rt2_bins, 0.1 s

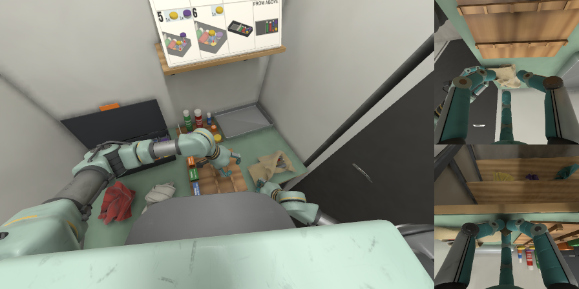R 321 -230 823, 53 14 -84, 19 94 27, 6, tips 0 -13 144, 8 4 143, -10 5 143. L 396 -94 935, 6 -50 -87, 80 54 -25, 43, tips 0 30 147, 26 -15 147, -26 -15 147. Base. Head -5 55. Camera 97 -8 1532, 57 -5 -82, -9 -100 0

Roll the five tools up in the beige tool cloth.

0 128 128 128 128 128 128 196 128 127 128 128 128 128 127 128 129 128 128 128 128 128 128 178 128 128 128 128 128 128 128 128 128 128 128 128 128 128
